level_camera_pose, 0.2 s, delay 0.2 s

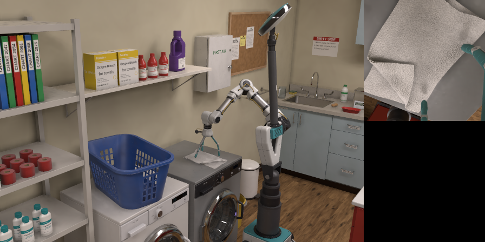R 198 1077 2670, 1 100 0, 65 -1 76, 175, tips 0 -138 177, 78 45 200, -78 45 200. Base. Camera 1971, 0 29 96, 100 -1 0
R549769918501600500565499576175t500500500i500500500m500500500 B500500500

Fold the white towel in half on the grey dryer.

R550777918500600500568500574175t500501501
